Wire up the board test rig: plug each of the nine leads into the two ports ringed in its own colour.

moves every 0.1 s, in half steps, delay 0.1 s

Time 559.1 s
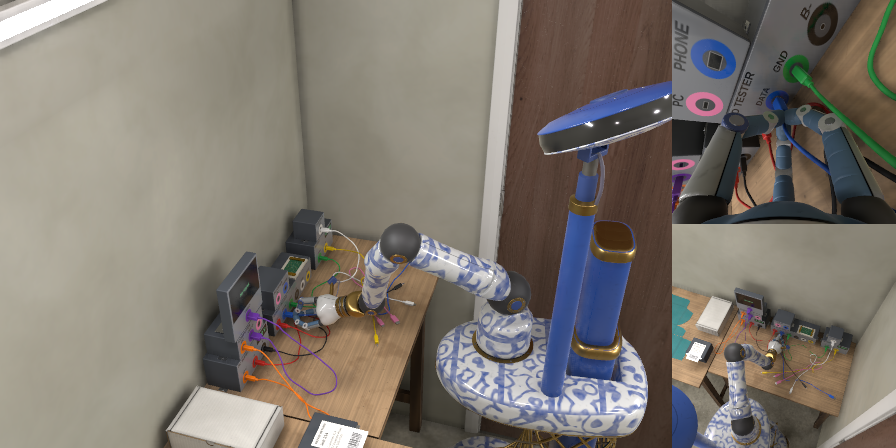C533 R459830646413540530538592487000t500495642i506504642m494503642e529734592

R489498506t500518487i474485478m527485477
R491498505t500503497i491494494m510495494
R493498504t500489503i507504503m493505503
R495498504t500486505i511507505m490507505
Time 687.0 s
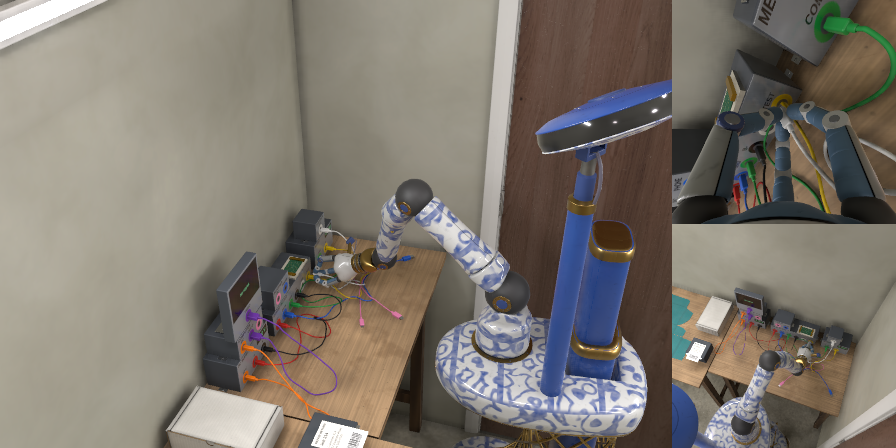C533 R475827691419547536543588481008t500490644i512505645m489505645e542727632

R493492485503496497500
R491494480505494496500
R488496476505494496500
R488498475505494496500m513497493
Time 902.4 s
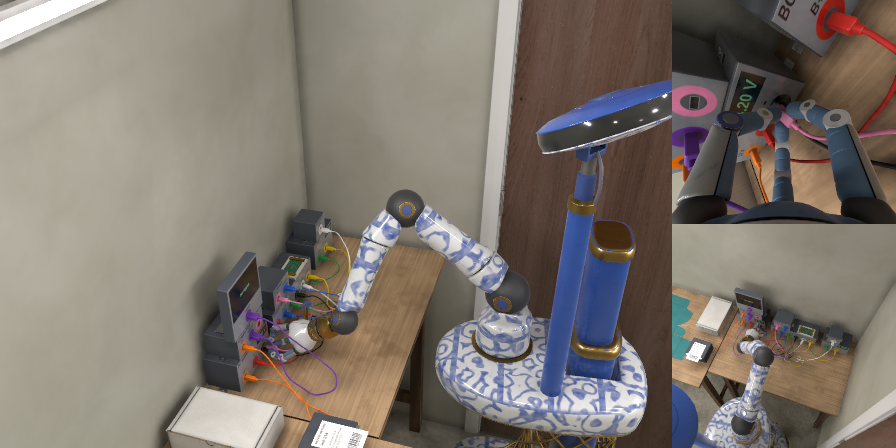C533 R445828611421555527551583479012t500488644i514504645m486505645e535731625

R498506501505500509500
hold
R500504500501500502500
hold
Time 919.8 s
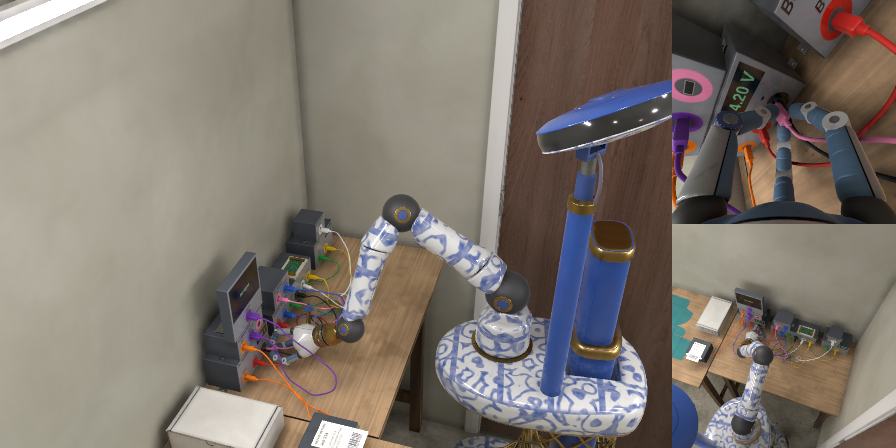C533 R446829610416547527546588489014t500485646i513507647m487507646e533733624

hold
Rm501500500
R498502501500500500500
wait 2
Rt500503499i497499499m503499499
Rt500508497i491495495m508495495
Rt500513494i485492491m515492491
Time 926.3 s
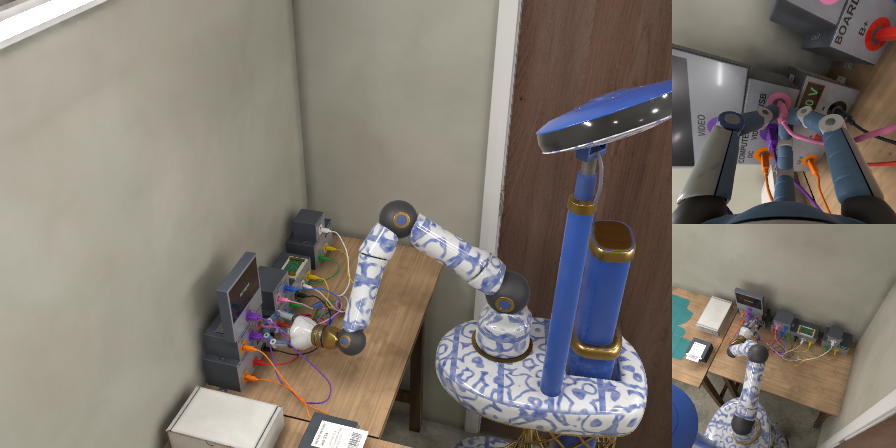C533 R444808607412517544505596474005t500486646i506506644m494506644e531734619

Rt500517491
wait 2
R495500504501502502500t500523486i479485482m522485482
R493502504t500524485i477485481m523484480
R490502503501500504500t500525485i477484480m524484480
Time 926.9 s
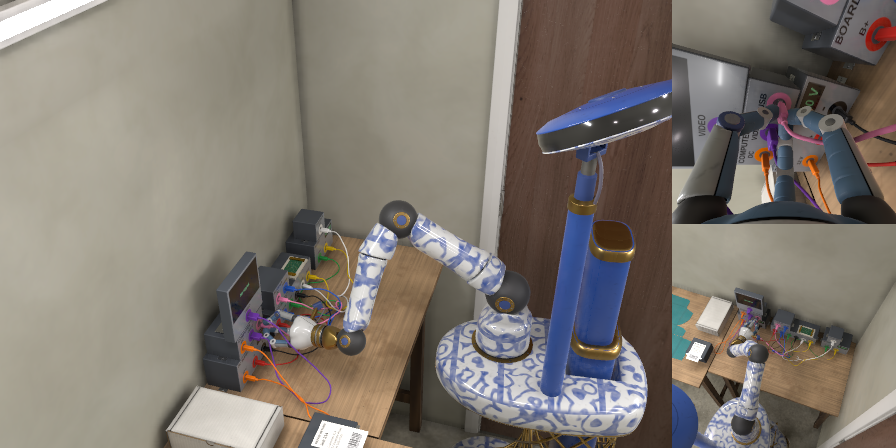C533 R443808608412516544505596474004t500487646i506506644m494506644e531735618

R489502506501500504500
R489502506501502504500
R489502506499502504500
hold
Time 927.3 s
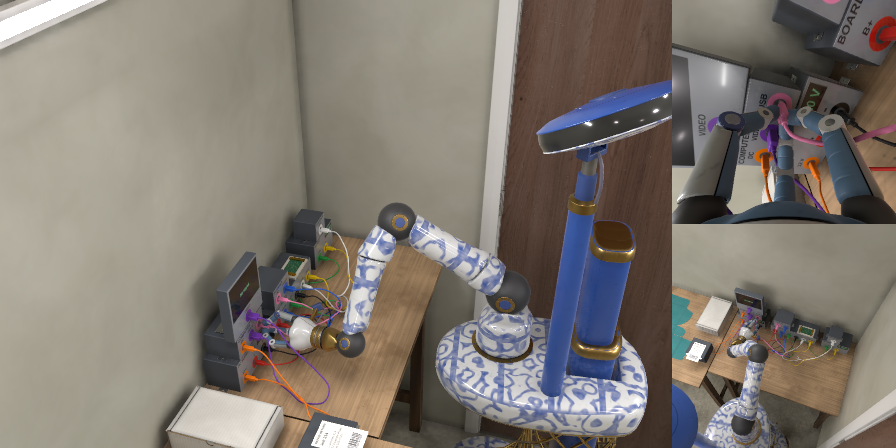C533 R443808608412514545502597475004t500487646i505506643m494507644e530736618

R489502506501500502500
hold
hold
R490500507t500527482i474482476m527481475
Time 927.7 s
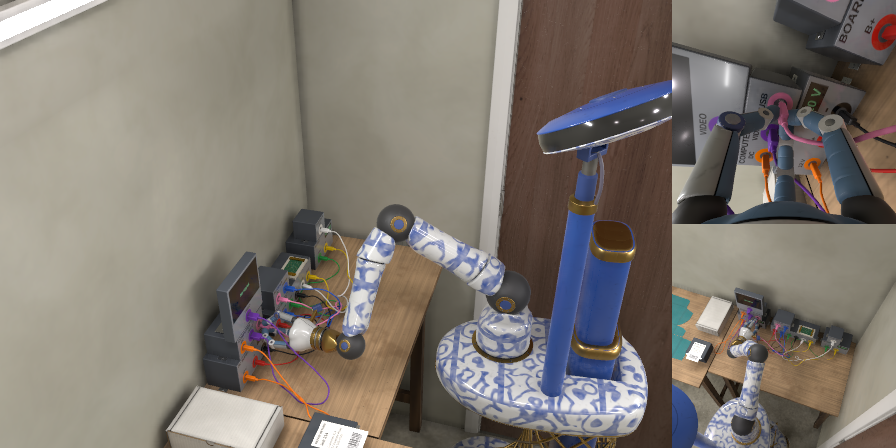C533 R443808607411512545501597475004t500487646i505506643m494507644e529737618

R486500509t500530480i471480472m530480471
R484500509t500530479i471480471m530479470
R484502509
R482502510t500530479
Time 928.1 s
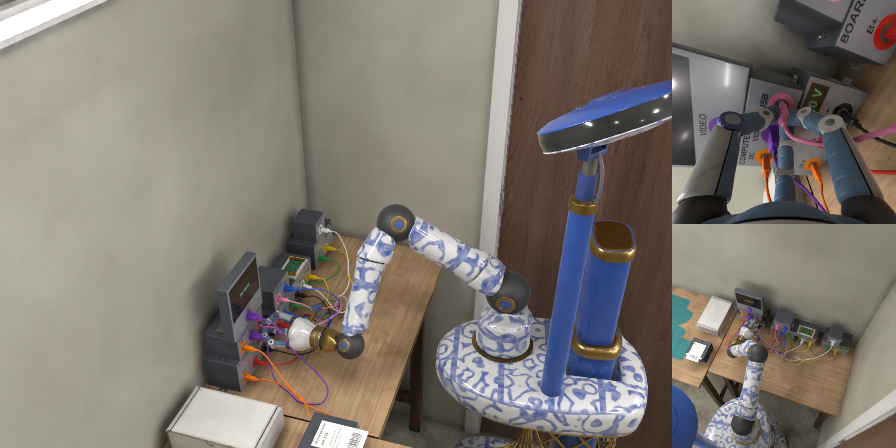C533 R442808608411512544501597475003t500488645i505506643m494507643e529737618

R482500510
R483500512
hold
hold
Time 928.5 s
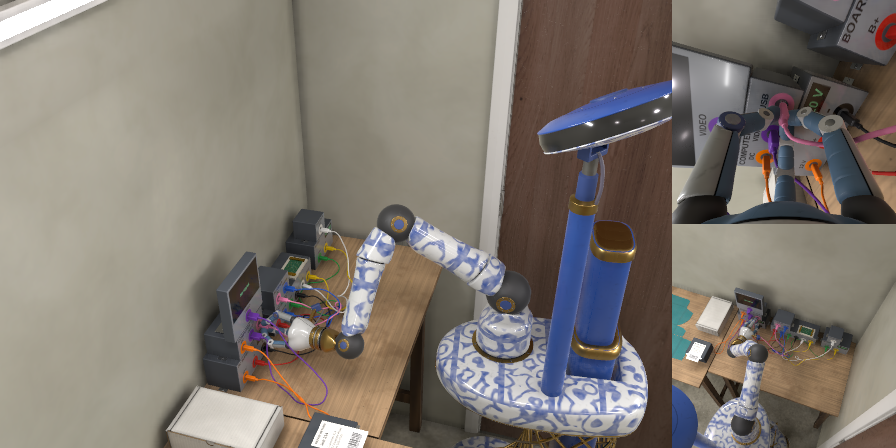C533 R442808608411512544501597476003t500488645i505506643m495507643e529737618

R480502510t500530478i470479469m531478468
Rt500531478i470479468
R479502513m531478467
R477502514
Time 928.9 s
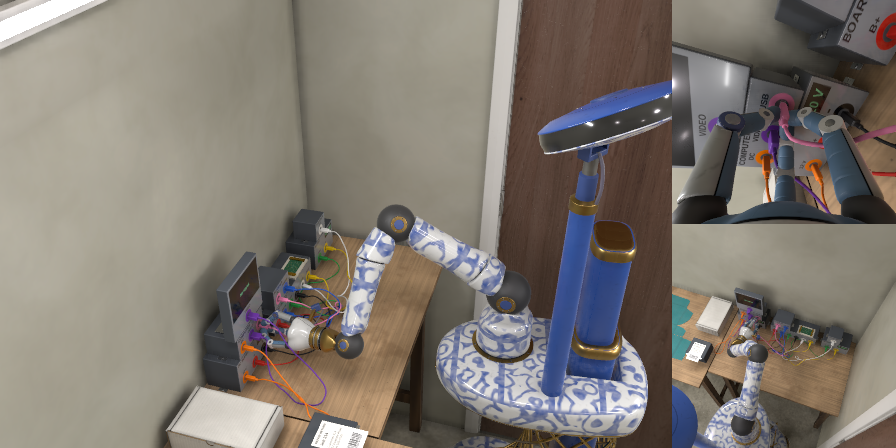C533 R442808608411512544501597476003t500489645i504507643m495507643e529737618

R478502515
R477502514
hold
R481502512
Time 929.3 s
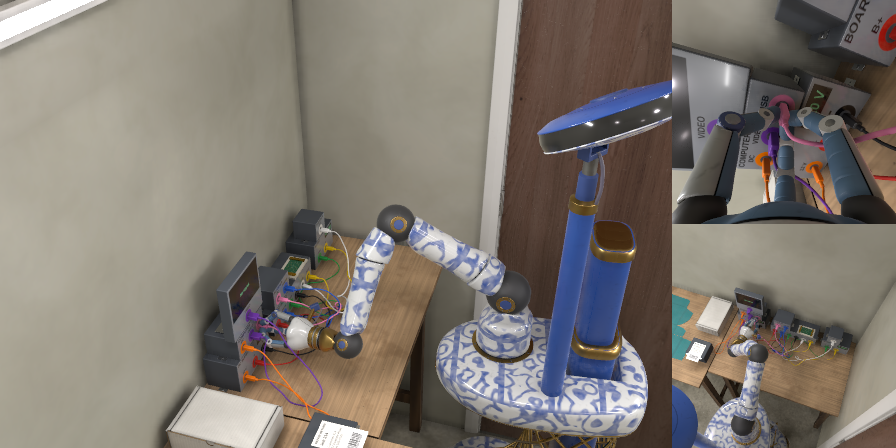C533 R441808608411512544501597476003t500489645i504507643m495507643e529737618

hold
hold
R484502509t500527481i473480473m528480472
R490502507t500514491i486488488m515488488
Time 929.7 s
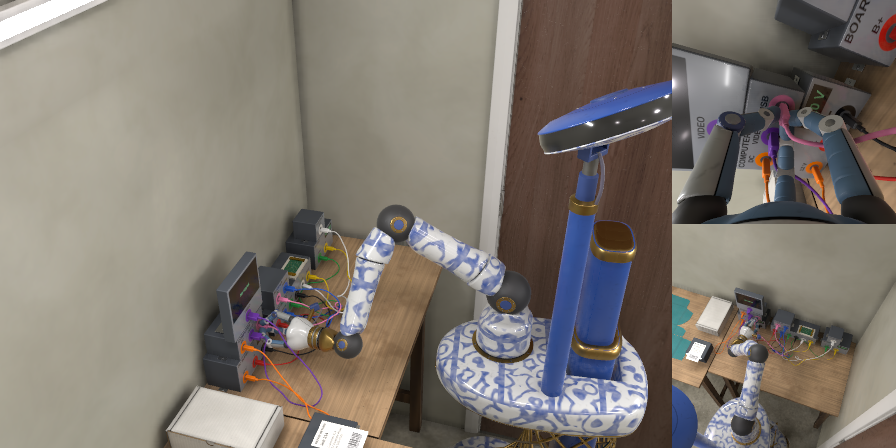C533 R441808608411512544501597476003t500489645i504507643m495507643e529737618

R494502508t500498500i505499501m496499501
R496502508t500492502i513504504m488503504
R498502507502502499500t500491502i514504504m487503504
R501502504508502498500t500492502i513504504m487503503
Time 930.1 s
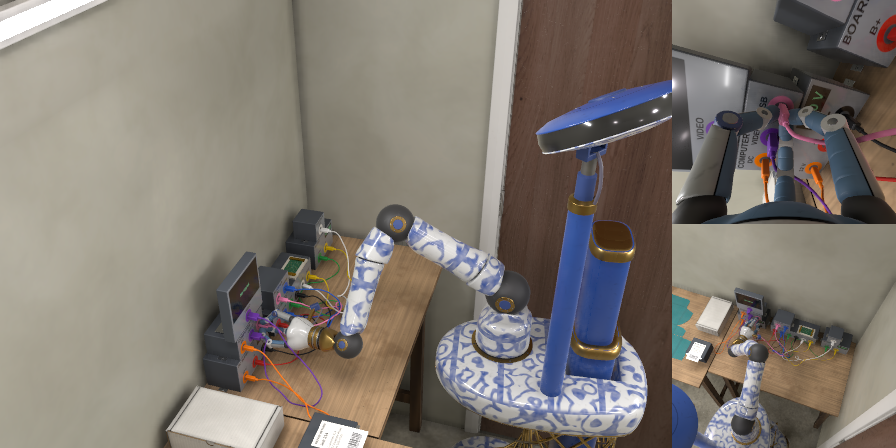C533 R441808609411512544501597475009t500485645i508507644m491508644e529737619

R508500499510500497500t500497501i509503502m491502502
R514500498511500494500t500501500m494502501
R522500497511500496500
R529500497511500496500i501501500m500500499
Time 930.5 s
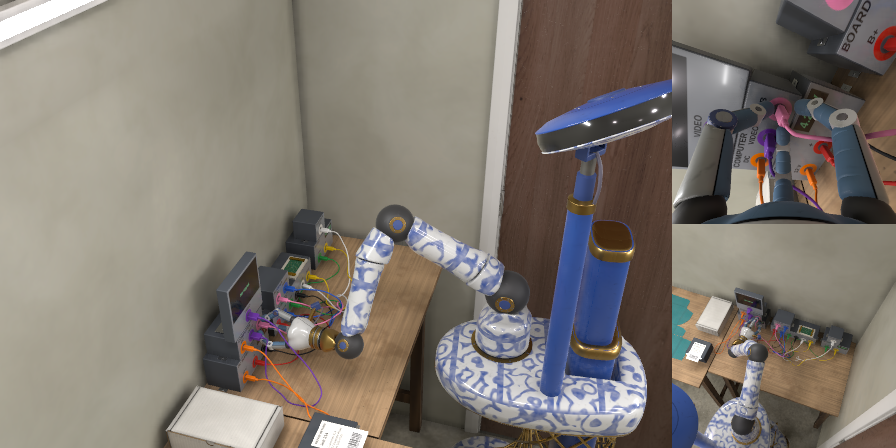C533 R442809609411511545502598480029t500478647i521510647m480510647e529737618

R534496495510500493500i499501500m504499499
R538490494511502488500i498500500
R536484495507500483500i497500499m504499500
R529480497505500482500i496499499
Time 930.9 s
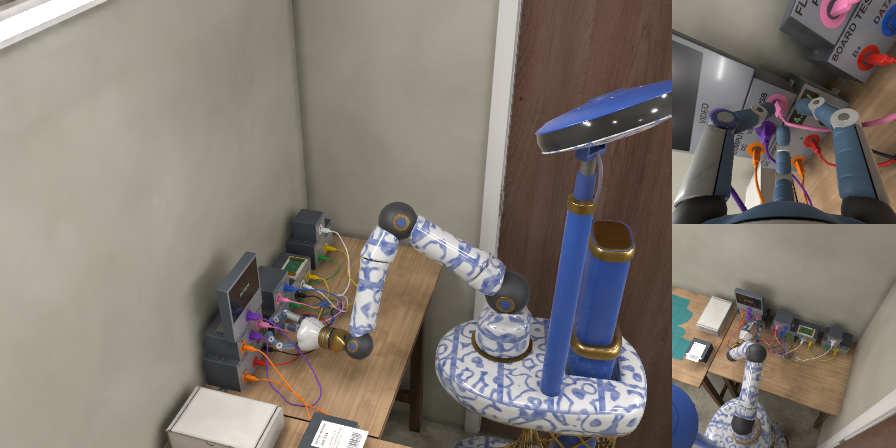C533 R449808608412512546508599489029t500480647i522511648m481511647e531733616

R517484501502500487500
hold
hold
Ri499499500
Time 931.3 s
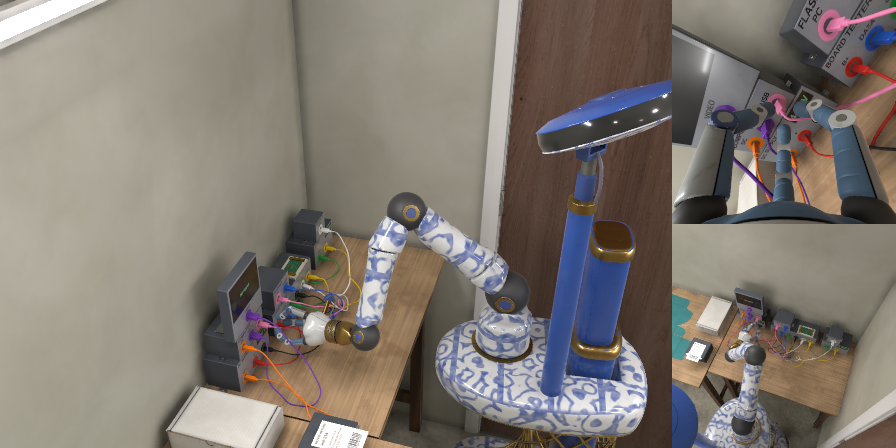C533 R453805608414520546518598491025t500480647i518511647m483510647e536727616

R502498499
R514494506499500496500
R531488513496498495500
R547480516495496491500
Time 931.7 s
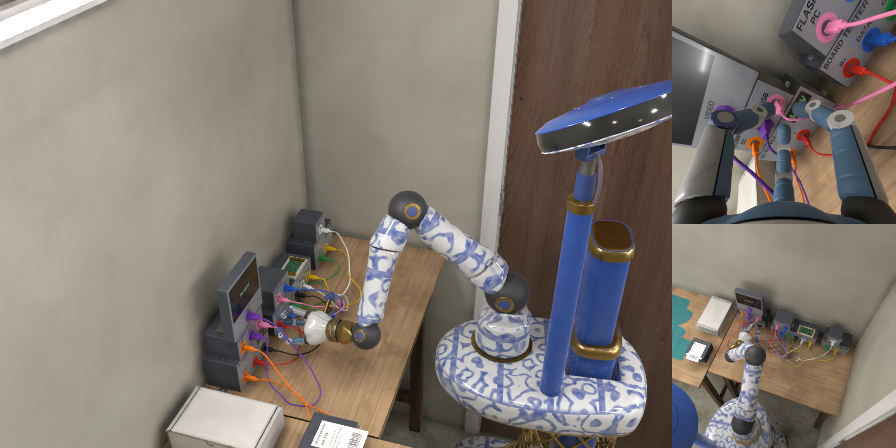C533 R455805608414521546519598491024t500480647i517510647m483510647e537726616

R555474516494496487500
R561466512493496485500
R563460507493496485500
R563452501493496485500
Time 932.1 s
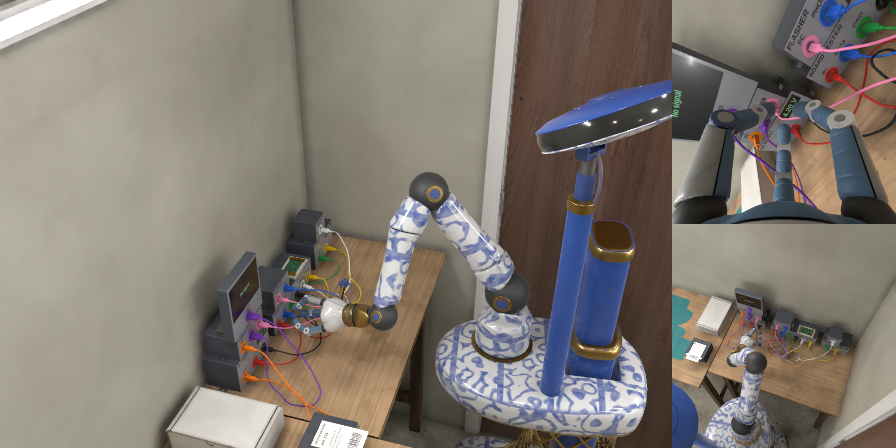C533 R467799611414530542528595487024t500480647i517510647m483510647e549715618

R561446495493496483500
R558442492493496483500
R551442490493496485500
R539450490494496489500
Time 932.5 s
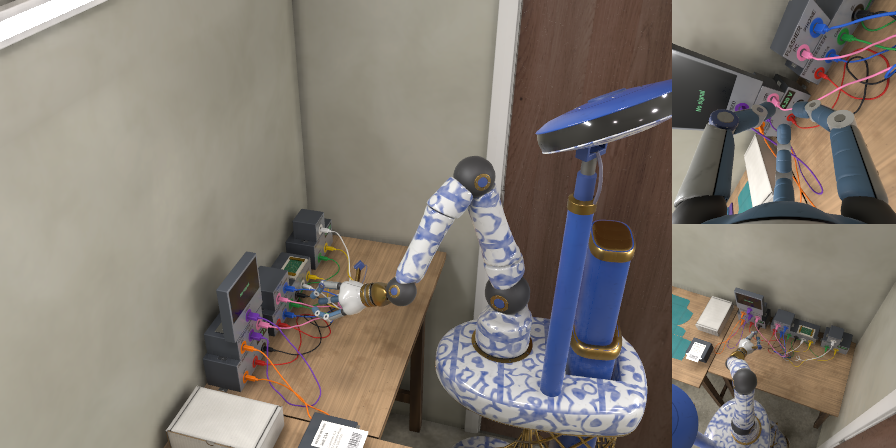C533 R480789610417541538538591484024t500480647i517510647m483510647e574701609

R527458492495498491500
R515474493496498495500
hold
hold
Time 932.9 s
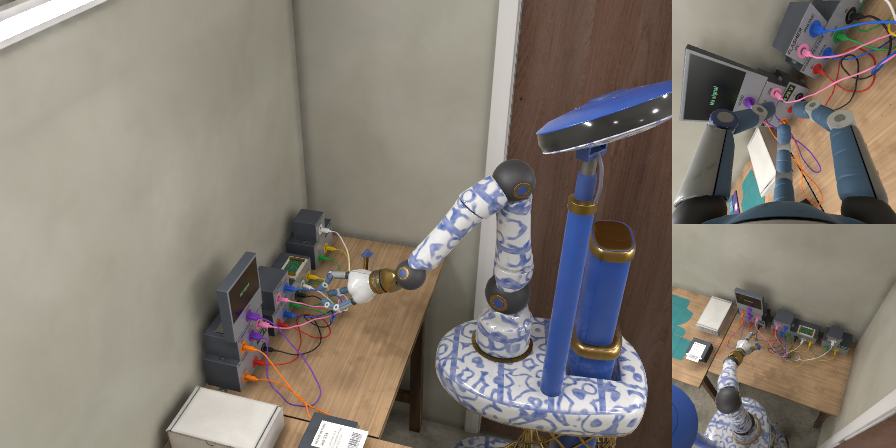C533 R485781608418546535543589482024t500480647i517510647m483510647e594697596

R499500503
R499498504t500501500i499500500m501499500
R495500516t500505498i494497497m506496497
R488504533t500502500i498499500m502499500
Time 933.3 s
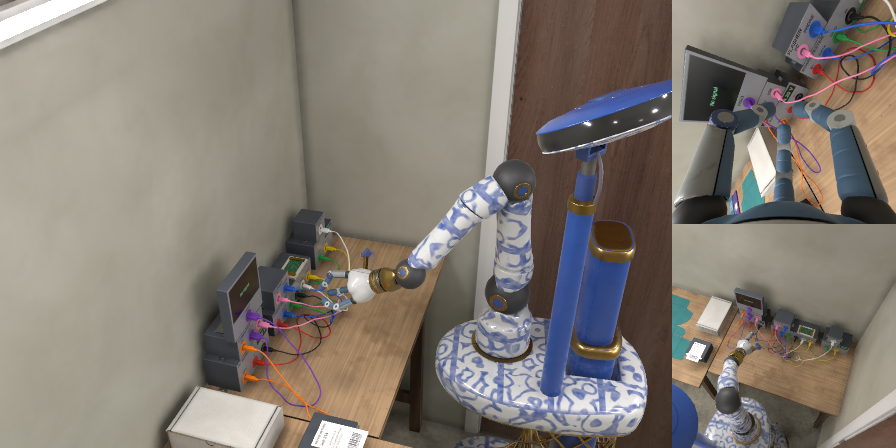C533 R485781608419547535543588482023t500481647i517510647m483510647e594697596

R480508555
R474512576500502500500
R473516594501504502500
R475522607501506502500
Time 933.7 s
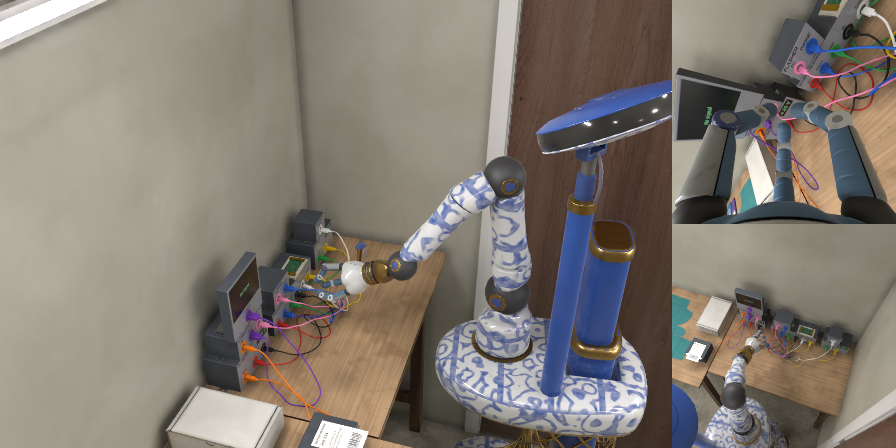C533 R480783621419547535543588481019t500482647i515509647m485509647e590697600

R479526612501506502500
R481530613501506502500
R485538612
R488544609
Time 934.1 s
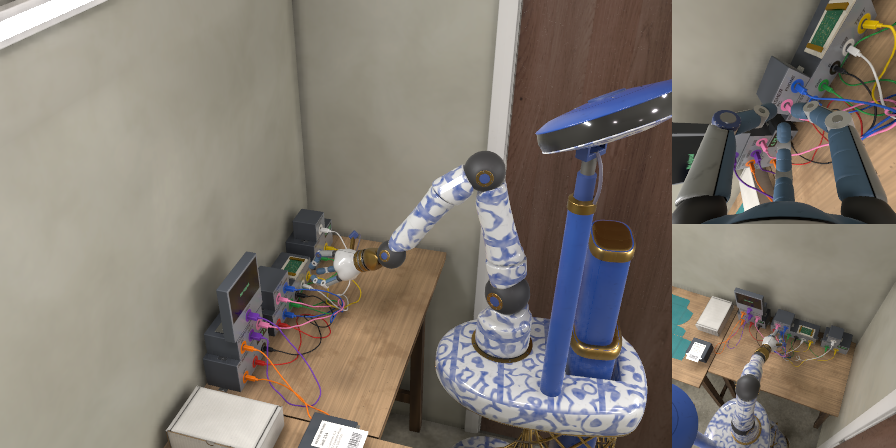C533 R476789645420546539541589480019t500482647i515509647m485509647e581699613

R489552604501498502500e468538605
R490562600501494502500e480554628
R489576590501490502500e495574649
R489584579501486504500e506594651
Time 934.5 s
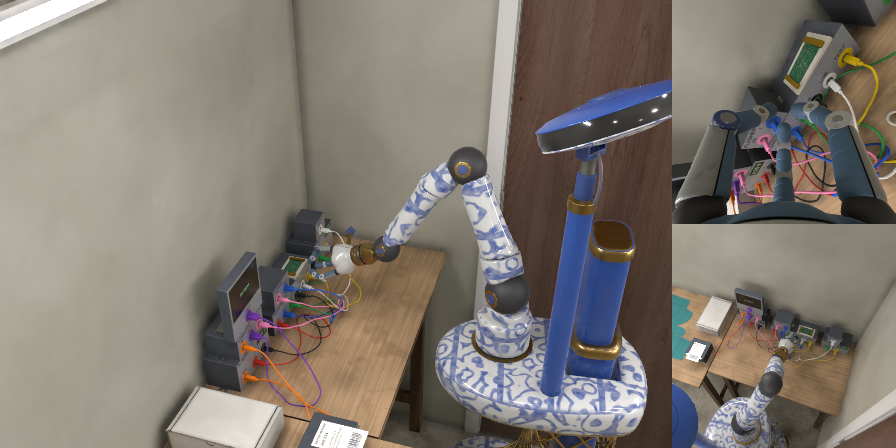C533 R474801666419546537542589481019t500482647i515509647m485509647e575707634

R490582556501488504500e503592623
R491576537501490502500
R491564518501494502500
R492552509
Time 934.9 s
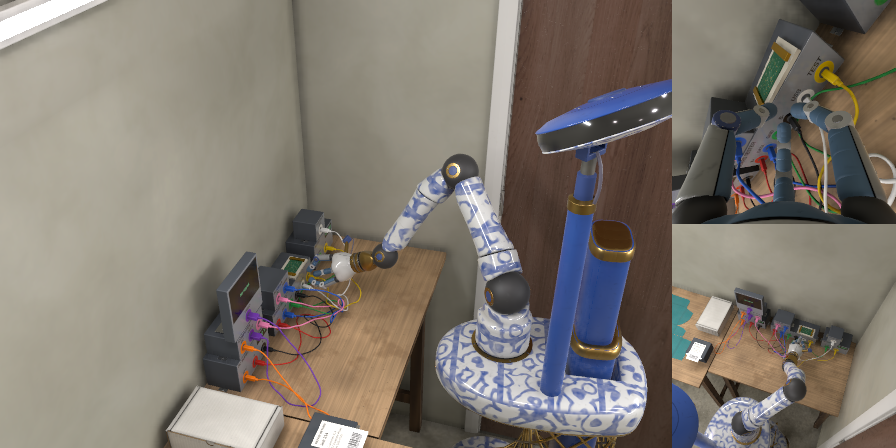C533 R472818677416544530542590485019t500482647i515509647m485509647e575725659

R495536504
R498522501500498500500
R499512498
hold
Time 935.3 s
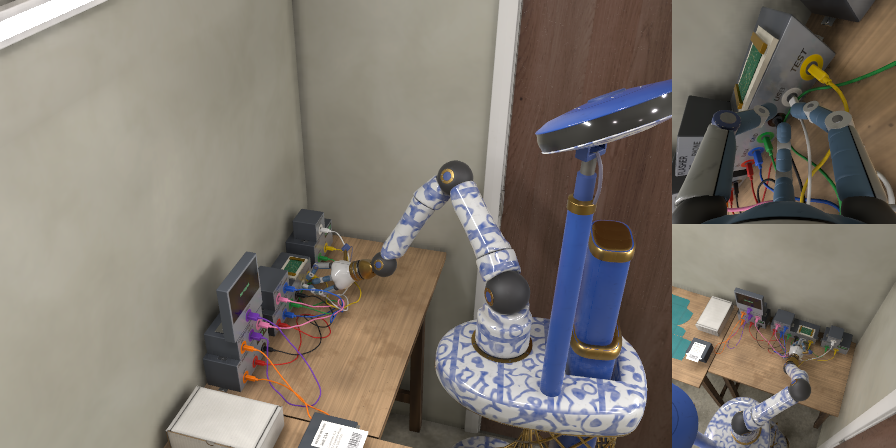C533 R471825677415544529541590485019t500482647i515509647m485509647e573733665

hold
hold
R501508502501502502500t500503500i498499500m502499500
R503518501503502503500t500506497i492495496m509495496
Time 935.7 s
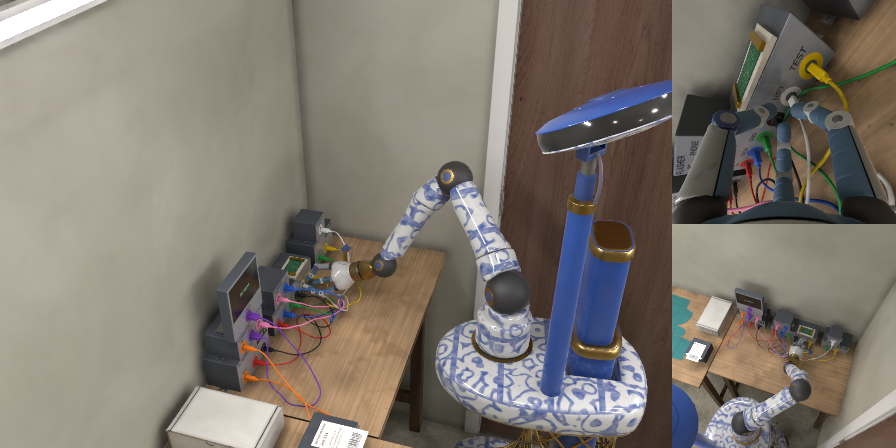C533 R471825677415544529541590485019t500482647i515509647m485509647e573733666

R503522501503500503500t500502500i498499500m502499500
R501520502501500504500t500506497i492495496m508495495
R499514503t500499502i501501502m499500502
R497510503501500502500t500503501i498499501m502499501
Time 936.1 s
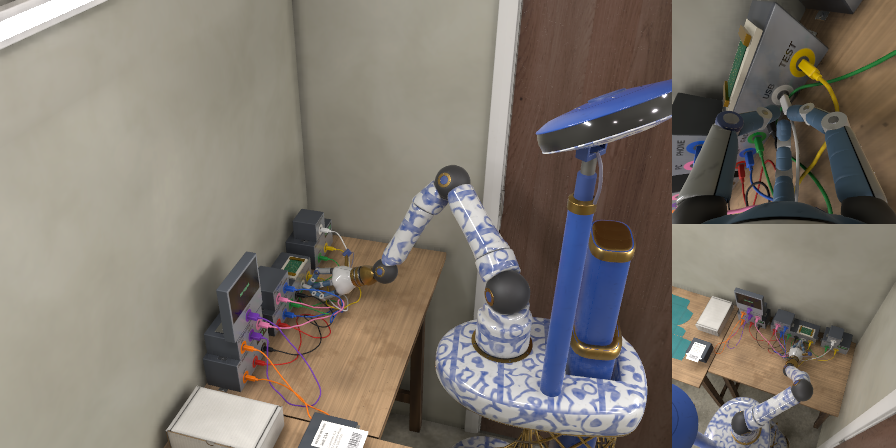C533 R471830678414541530539591486007t500488645i510505645m491505644e572738668

R495504504i504502502
R495502504t500504501m503499501
R497500503t500505500m504498500
R497500503t500505500m505498500
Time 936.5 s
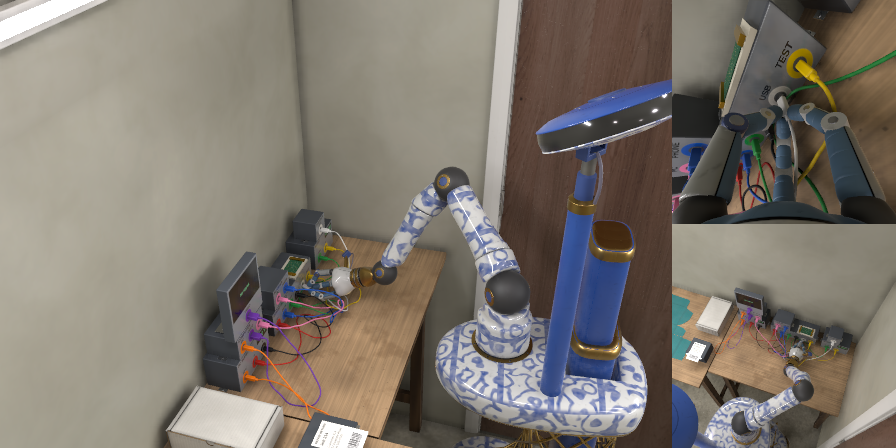C533 R471830678414541530538591487007t500489647i511507646m491505647e571739669

R497500505t500506499m501500499
R499500509t500506499m500500499
R499500511t500506499
R499500509t500504497i494497497m508495496
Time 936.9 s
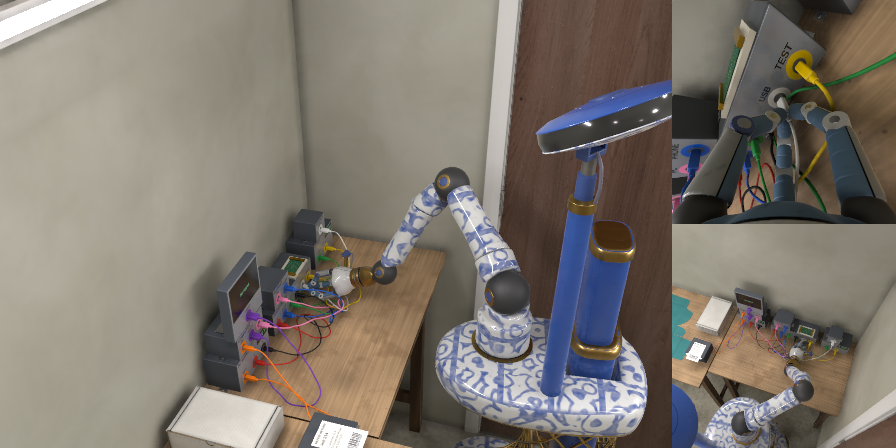C533 R471831679414541530538591487004t500496647i513507646m491506647e572740669

R499500509t500504497i492496496m510493495
R499500509t500504497
hold
R495498506
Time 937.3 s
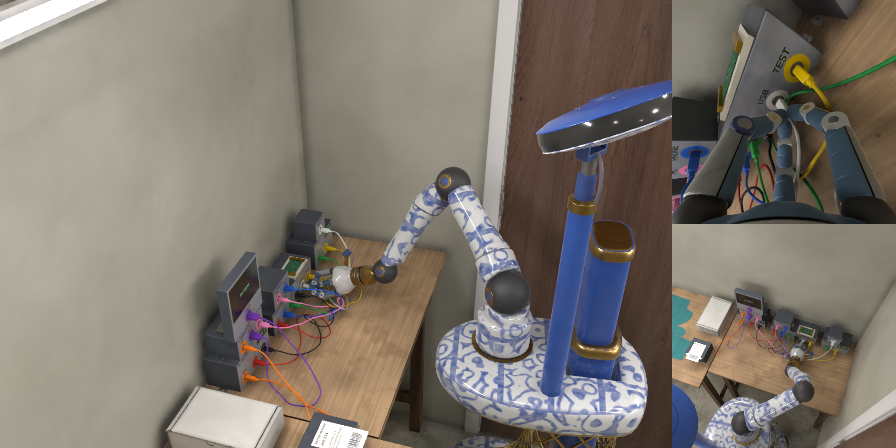C533 R471831680414541530539591487001t500497645i511506646m492506647e572740670

hold
hold
hold
R495498504
R493496504
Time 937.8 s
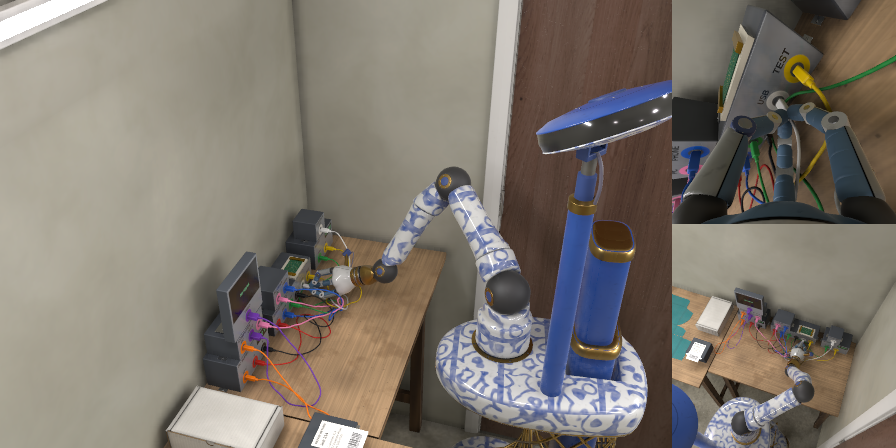C533 R471830680414541530539591487001t500498645i512506646m492506647e573740670

R491496505
hold
R489498506
R489498506
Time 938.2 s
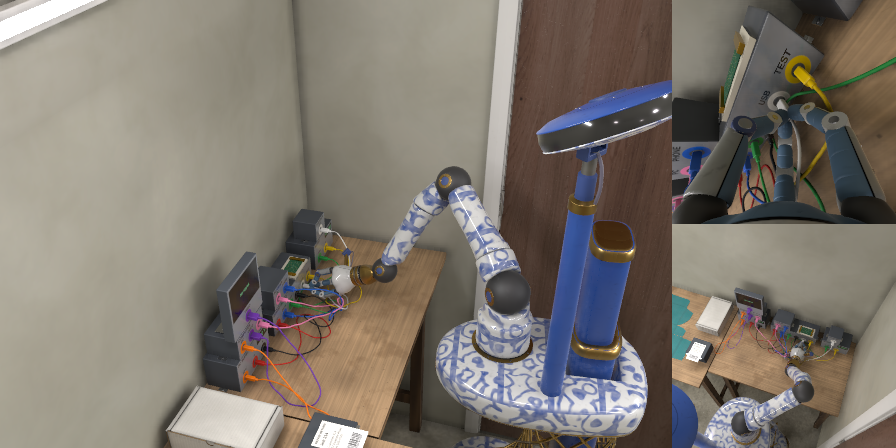C533 R471830680414541530539591486001t500498645i512507646m492506647e572739670

hold
hold
hold
R489498506
R487498506
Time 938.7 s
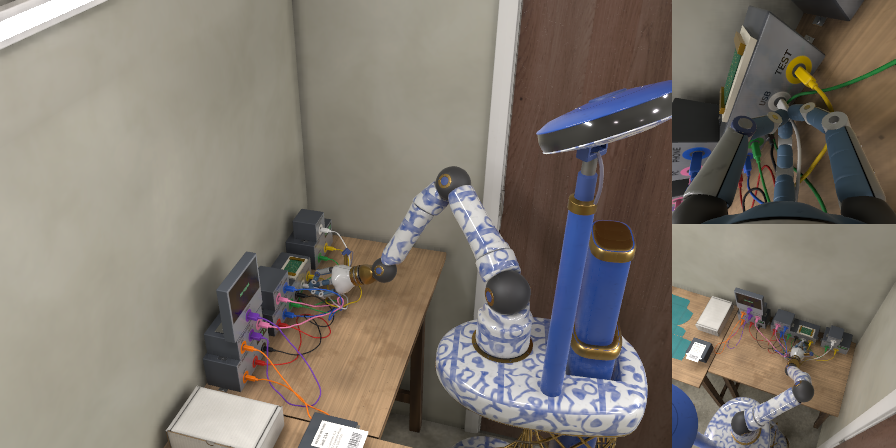C533 R471830680414541530539591486001t500498645i512507646m492506647e572739670

R485498507
R483498507i494496497
hold
hold
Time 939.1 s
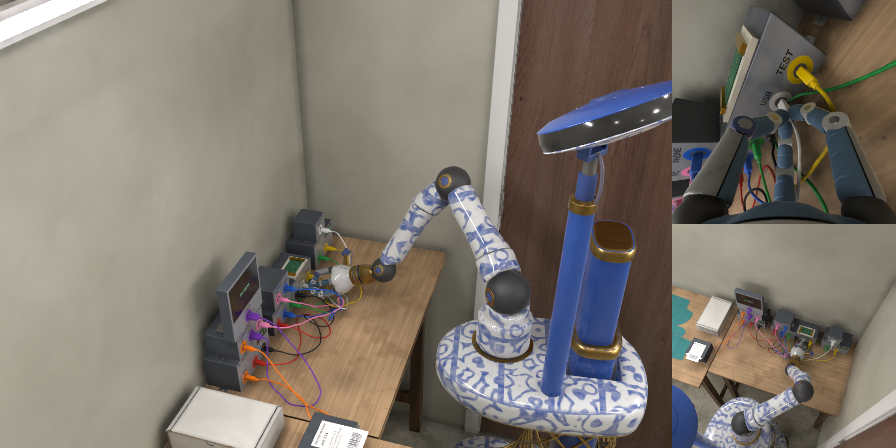C533 R470830680414541530539591486001t500498645i512507646m493507647e572739669

hold
R484502509
R482502510
R480502510
hold
R480502509
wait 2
